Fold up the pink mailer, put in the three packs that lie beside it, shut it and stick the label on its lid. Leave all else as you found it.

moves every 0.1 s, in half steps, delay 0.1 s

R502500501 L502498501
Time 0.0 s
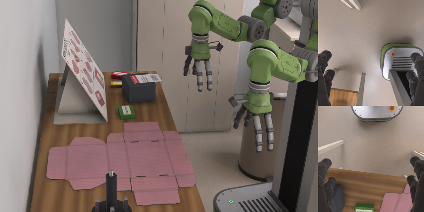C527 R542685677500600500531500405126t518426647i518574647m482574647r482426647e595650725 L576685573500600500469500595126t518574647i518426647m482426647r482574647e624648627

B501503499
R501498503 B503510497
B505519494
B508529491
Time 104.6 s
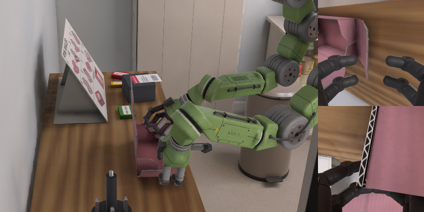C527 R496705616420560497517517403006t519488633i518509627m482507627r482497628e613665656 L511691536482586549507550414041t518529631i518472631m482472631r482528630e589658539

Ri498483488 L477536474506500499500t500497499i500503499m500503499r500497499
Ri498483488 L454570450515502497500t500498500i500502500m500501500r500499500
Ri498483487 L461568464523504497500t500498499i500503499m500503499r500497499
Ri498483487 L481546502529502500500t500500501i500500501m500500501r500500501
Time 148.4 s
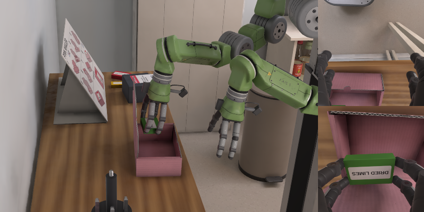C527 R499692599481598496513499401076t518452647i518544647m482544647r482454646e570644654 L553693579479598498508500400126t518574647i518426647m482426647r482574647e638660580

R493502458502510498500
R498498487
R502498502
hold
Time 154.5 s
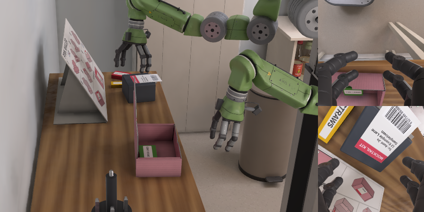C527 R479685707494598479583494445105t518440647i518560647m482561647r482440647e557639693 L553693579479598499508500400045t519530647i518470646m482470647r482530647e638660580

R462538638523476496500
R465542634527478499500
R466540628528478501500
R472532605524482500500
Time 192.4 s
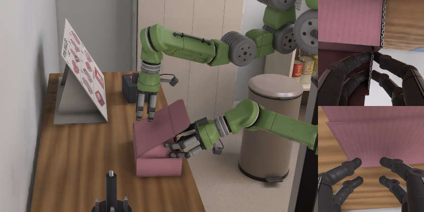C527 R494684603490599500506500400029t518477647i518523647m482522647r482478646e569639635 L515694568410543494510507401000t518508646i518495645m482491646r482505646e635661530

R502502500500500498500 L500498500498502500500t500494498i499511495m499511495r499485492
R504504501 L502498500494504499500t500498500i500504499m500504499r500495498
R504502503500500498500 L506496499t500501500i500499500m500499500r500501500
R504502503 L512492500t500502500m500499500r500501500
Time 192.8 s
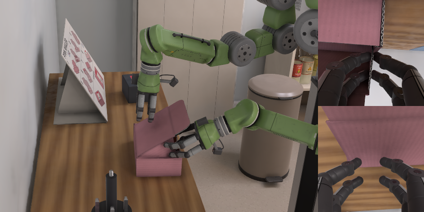C527 R494685603491600500506500400029t518477647i518523647m482522647r482478646e568639635 L515694568410544494509504400000t518509647i518494646m482491647r482506647e635660530

Re500498500 L522484502i500499500m500498500r500502500e507500481
R504502501 L534478502t500503500i500498500m500498500
L545472498t500506500i500494500m500494500r500507499
R504502501 L547468488498502498500t500511500i500487500m500489500r500514499
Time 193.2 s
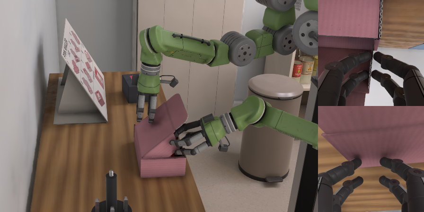C527 R494686603491600500506500400029t518477647i518523647m482522647r482478646e568639635 L520690568410544494508505400004t518512647i518491646m482489647r482508647e637660526

R506506501500500498500 L530470469490506488500i500488501
R508510501499500496500 L509472451479512478500m500493500
R512514502 L498470441475516471500i500495501
R516518503 L498468443475518471500t500501500
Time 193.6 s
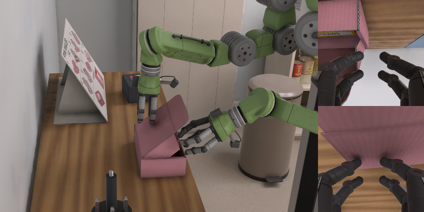C527 R495687603493600500506500400029t518477646i518523647m482522647r482478646e568639635 L525685560416554495502494400026t518522647i518479646m482479647r482521646e645653526

R518522503 L499476459479516478500
R518524503500500500500 L500484476484512487500
R516524501 L504482490485514491500
R512522500 L508478501483516491500
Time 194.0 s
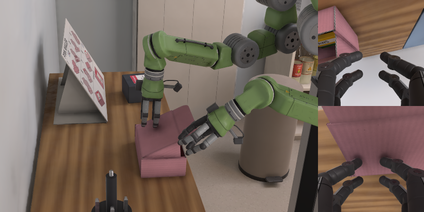C527 R498691604493600500506500400028t518478646i518523647m482522647r482478646e571641636 L525680552423564495490481402028t518522647i518478647m482478647r482522646e648652543

R510516500 L511476508481516491500
L512476510481518493500
R498496500501500496500t501499501 L512476510481518493500
R490484500499500492500 L512476510483516491500
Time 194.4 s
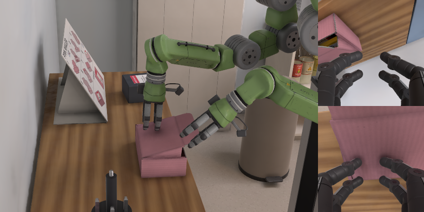C527 R500693604493600500506500400029t518478646i518522647m482522647r482478646e573642637 L527675553427568496476469408028t518522647i518478647m482478647r482522646e646652542

R478474498500500486500 L510476510483516491500
R468470496500500480500 L508472514479520492500
R449476487498500475500 L502462535473532491500
R435490478494500477500t499500500 L492450557465544490500
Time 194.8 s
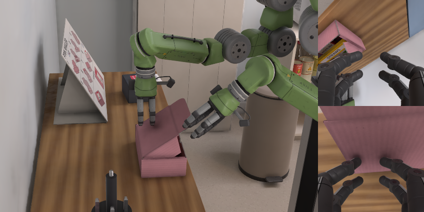C527 R494688603506600500506500400030t519477647i518522647m482522647r482478646e563636634 L529670556431572496461458418028t518522647i518478647m482478647r482522646e643652540

R428512471484502487500 L480448578462552487500
R433536466474504497500 L472452591460554483500
R445556466471504503500t500501499 L469458596459554481500
R461562467475504506500 L469464594458552483500
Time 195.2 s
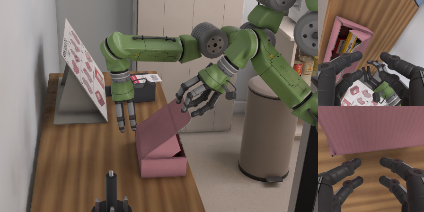C527 R480693596516598487504487401030t518477647i518522647m482522647r482478646e544630630 L524659573438578500431445454028t518522647i518478647m482478647r482522646e623653540

R483560471485502505500 L473474583462548485500
R498550477 L478484565468540488500
R504530487 L488492536481524495500
hold
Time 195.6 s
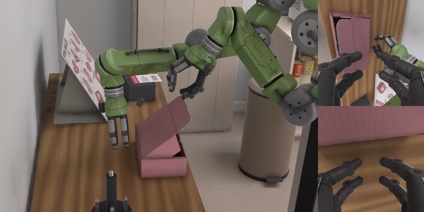C527 R476705590514597479503478402029t518478646i518522647m482522647r482478646e540635629 L519655589446584496416446494028t518522647i518478647m482478647r482522646e603647551

L502500500
hold
L504502501
R505500497500498500500 L518512503501498508500
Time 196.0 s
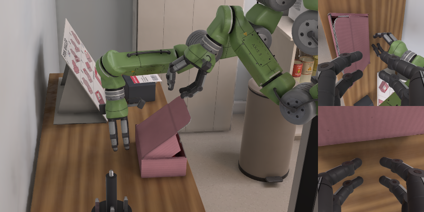C527 R477705590513597479503478403029t518478646i518522647m482522647r482478646e541636629 L519655590446584496416446495028t518522647i518478647m482478647r482522646e602647552

R509500495500496500500 L533526506499496518500
R511498494500496500500 L544534506498494522500
R511496494500496500500 L548534504498494524500
R511498494500494500500 L546534506498494524500
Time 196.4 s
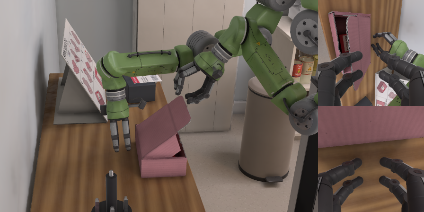C527 R478705589514597479506478403029t518478646i518522647m482522647r482478646e541637628 L525660591436576494424435493028t518522647i518478647m482478647r482522646e608651546

R509500494500494500500 L540530505499496520500
R507500497 L524518504498498512500
hold
Le494526509
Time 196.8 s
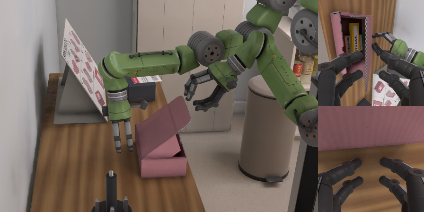C527 R479705587514597479509478403029t518478646i518522647m482522647r482478646e542637628 L531665591427568491433426492028t518522647i518478647m482478647r482522646e612655536

Le496524510
Le497516508
hold
L504500501
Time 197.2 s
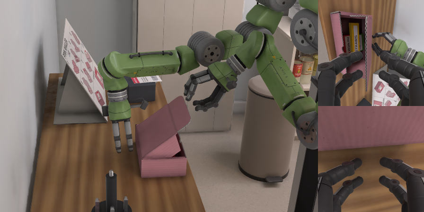C527 R479705588515597479509478403029t518478646i518522647m482522647r482478646e542637628 L531665591427568491433427492028t518522647i518478647m482478647r482522646e612657537

hold
hold
hold
R506502503t500494500i500506500m500506500r500494500 L496514501499500504500t500495500i500505500m500506500r500496500
R510506504t500488500i500511500m500512500r500489500 L490528500501500508500
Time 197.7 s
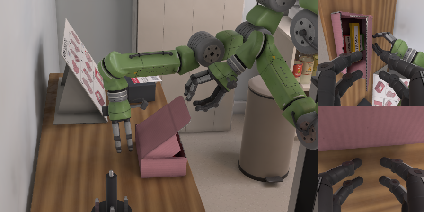C527 R479705588515597479509478403029t518478646i518522647m482522647r482478646e542637628 L532665591427568491432427492028t518522647i518478647m482478647r482522646e611658537

R513504504t500484500i500516500m500517500r500484500 L480532499t500495500i500505500
R516500503t500485500i500516500m500516500r500484500 L474528497t500495500i500505500m500506500r500496501
R514498502i500511500 L478520498t500495500i500505500m500506500r500496500
R512498502 L486514500t500495500i500505500m500506500r500496500
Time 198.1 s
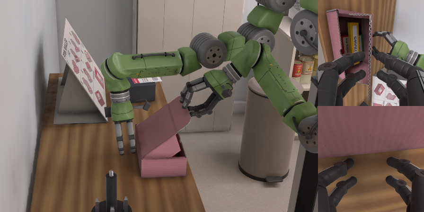C527 R482706588514597479508478403058t518463646i518536647m482537647r482464647e545639629 L527671591425565491435424492017t518516647i518483647m482484647r482518646e613660537

L494506501t500495500i500506500m500506500r500495500
R506500501 Lt500495500i500506500m500506500r500495500
L502500500499500504500t500495500i500506500m500506500r500495500
L500498500499500508500t500495500i500506500m500505499r500495500
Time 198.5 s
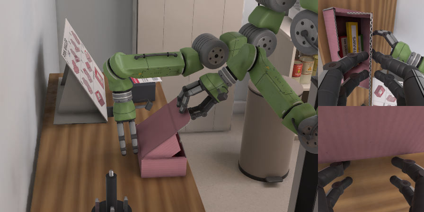C527 R483706588514597479508478403068t518458646i518542647m482542647r482458647e546639629 L525673591425565491435424492005t518510647i518489647m482491647r482513647e613660537

R502498500 L492488499498500514500t501500500i500505500m500501499r500495500
L480478499497500518500t500500499i500501499r500495500
L472472497499500520500t500497499i500503499m500503499r500499500
L468472496498500522500t500489495i500513493m500514494r500488494
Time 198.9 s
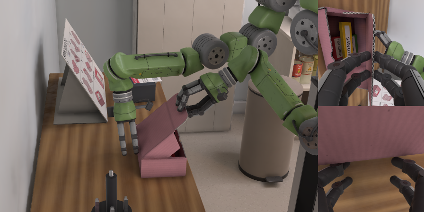C527 R483706588514597479508478403068t518458646i518542647m482542647r482458647e546639629 L522671590419558490442419493001t519510647i518493648m482492647r482509647e613661537

L476482498497500530500t500482492i500524488m500524488r500478488
L488496498495500538500t500477488i500530482m500530482r500471482
L506510501494500544500
L516520503494500546500i500528483m500528483
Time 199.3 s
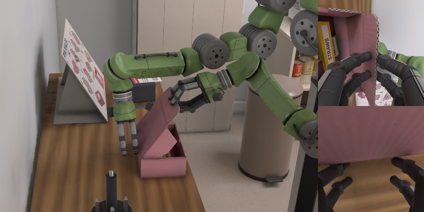C527 R483706588515597479509478403068t518458646i518542647m482542647r482458647e546639629 L517667590409540489460408495000t518508647i518494646m482494646r482509647e614663534

L518526503494500544500t500478488
L516532503495500538500
L512534502496500532500
L506536501497500526500
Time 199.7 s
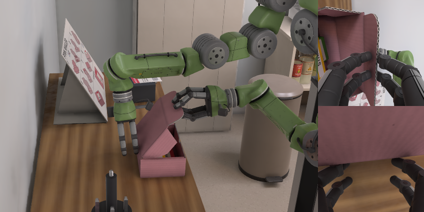C527 R483706588514597479509478403068t518458646i518542647m482542647r482458647e546639629 L520671590401511488489401499000t518508647i518495646m482495646r482509647e615666528

L500538502499500520500i500526484m500526484r500471482
L494538501498500514500
L488534500498500510500
Rt501501501 L486528500
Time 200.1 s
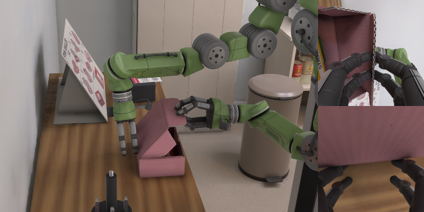C527 R483706588514597479509478403069t518457646i518542647m482542647r482458647e546639629 L521677590401495488505400501000t519508647i518495646m482495646r482508646e614668528

L488522500500500500500
Rt502501500 L490516500i500529483m500528483r500474485
L492512499
L494508499500500498500t500481490i500530482m500530482
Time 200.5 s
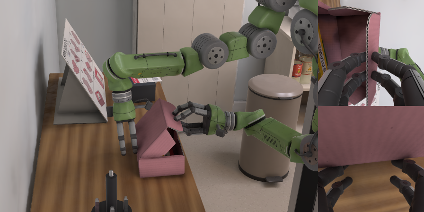C527 R483706588514597479509478403069t518457647i518542647m482542647r482458647e545639629 L519681590401491488509400501000t519506646i518493647m482493647r482507645e614669530

hold
Li500531480m500531480
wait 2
L500504500t500490496i500517492m500517492r500486494
L504500501t500499500i500501500m500501500r500499500
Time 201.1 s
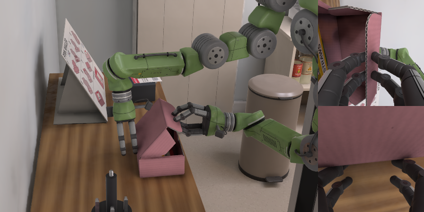C527 R483706588514597479509478403069t518457647i518542647m482542647r482458647e546639629 L519681590401490489510400501000t519506645i518493647m482493647r482507645e614670530

Ri500501499 L514494502t500501500i500499500m500499500r500501500
Rt501502500 L528488503t500502500i500499500m500499500r500502500
L542480505t500502499i500498499m500498499r500502499
Ri500500501 L550468505501498494500t500502499i500497499m500497499r500502499
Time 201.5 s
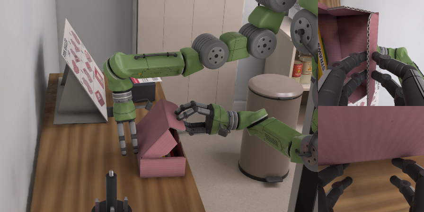C527 R483706588514597479509478403069t519458647i518543646m482542647r482458647e546639629 L522680590401491489509400501001t519508646i518491648m482491648r482509646e613669528

Rt499500500 L546448504505498470500t500509500i500490499m500490499r500510500
Rt499499500 L536430502508498443500t500514500i500486499m500486499r500515501
Ri500499500 L516424503507498428500t500518501i500483499m500482499r500519501
L490426500507500426500t500512501i500488500m500487500r500513501
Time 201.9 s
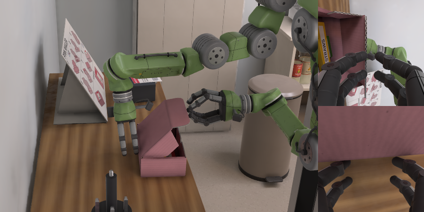C527 R483706588515597479509478403068t519459647i518543647m482542647r482458647e546639629 L531671591402513488487401498017t519516646i518484647m482484647r482516645e610665524

L454436498509500426500m500493500r500506501
L428450495508500432500
L422476494506502452500
L432498494505502470500
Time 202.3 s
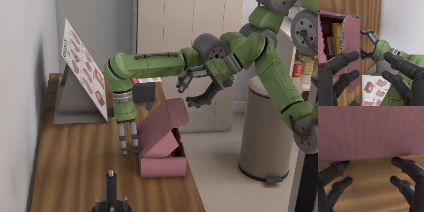C527 R483706588514597479509478403068t519458647i518542647m482542647r482458647e546639629 L523659590422562490439421493040t519528647i518472647m482472647r482528647e609661543

L462508495502500486500
hold
L506502501500500500500
L506500501
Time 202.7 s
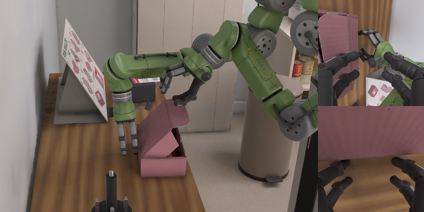C527 R483706588515597479508478403068t519458647i518542647m482542647r482458647e546639629 L514660589431572492428431492040t519528647i518472647m482472647r482528647e603659551

hold
hold
hold
R504498503500502500500 L522526504500504500500
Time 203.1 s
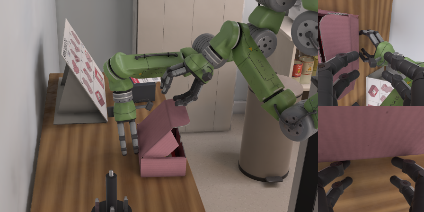C527 R483706588515597479509478403068t519458647i518542647m482542647r482458647e546639629 L514660589431572492429431492040t519528647i518472647m482472647r482528647e603659551

R505498505 L539550507500506498500
R505498505500504502500 L536552504501504492500
R503498505 L524544502502500486500
R501500504500502500500 L516544501501500482500
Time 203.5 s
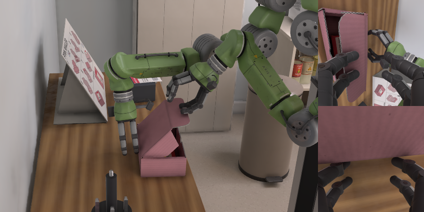C527 R484706589514597479507478403068t519458647i518542647m482542647r482458647e547640630 L520668590433574494427432493040t519528647i518472647m482472647r482528647e608661546

L512544502501500482500
Rt500499500 L508540501500500486500i500499500
L504534501501500492500
L498528500501500496500
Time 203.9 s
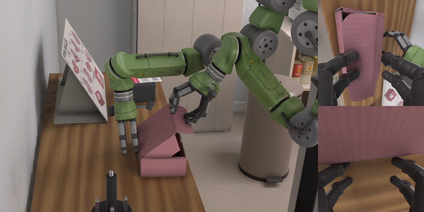C527 R483706590514597479506478403068t519458647i518542647m482542647r482458647e547640630 L522677590442581495419442493040t519528647i518473647m482472646r482528647e609660546

L492526499501500496500i500499500
L486524500501500494500i500499500
L484522499501500492500
Rt500501500 L482520499499500494500
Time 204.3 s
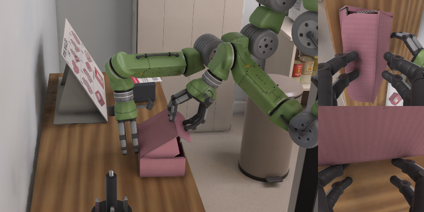C527 R484706589514597479506478403069t518457647i518542647m482542647r482458647e547640630 L521683590445584495417445492041t519528647i518471646m482471646r482528647e608661547

L480516499499500494500
L480518500501500484500i500501500
L482518499502500476500
L488516500503500484500i500502500m500503501
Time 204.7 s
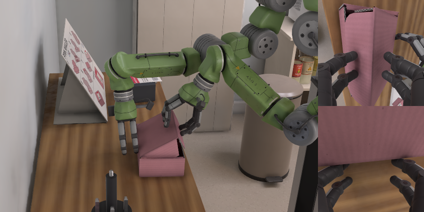C527 R483706589513597479506478403069t518457647i518542647m482542647r482458647e547640630 L517687590453588496412453492043t519528647i518470647m482470647r482528647e604661550

L496514499
Rt501501500 L502514500i500503500m500504500
L504512501499500504500i500504500m500505500
L504512501499500508500
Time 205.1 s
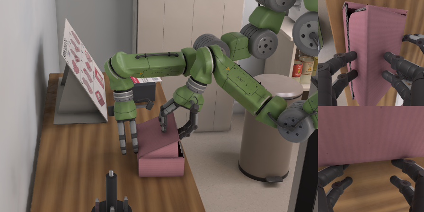C527 R483706590513597479506478403069t518457647i518542647m482542647r482458647e547640630 L516691590460592497409460492043t519528647i518470647m482469647r482528647e602660552

Rt501502500i500501500 L504512501498500510500i500504500
L504510501498500510500m500505499
L504510501499500508500
L504512501500498498500
